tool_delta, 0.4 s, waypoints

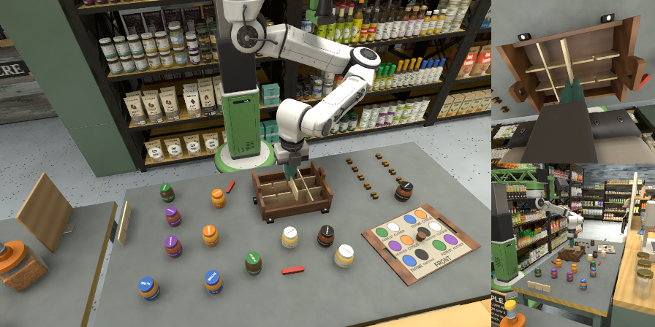R 103 596 611, 0 100 0, -99 0 -17, 3. Base. Camera 689, -4 66 75, 100 7 0

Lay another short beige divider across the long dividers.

R500500516500500500497
